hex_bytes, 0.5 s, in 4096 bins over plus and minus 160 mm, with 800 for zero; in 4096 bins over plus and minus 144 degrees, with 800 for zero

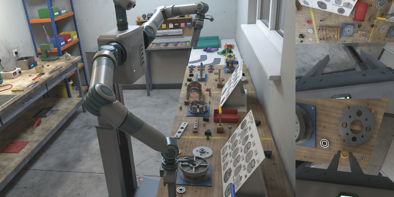R 24 905 970, -1 100 0, -20 0 -98, 35. L 283 492 2020, -29 94 -19, 2 -19 -98, 128. Base. Camera 953, -4 40 92, 100 10 0

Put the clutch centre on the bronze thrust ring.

8037FC7FF800800800CEFB69B5EC207DD7F586F000800800800
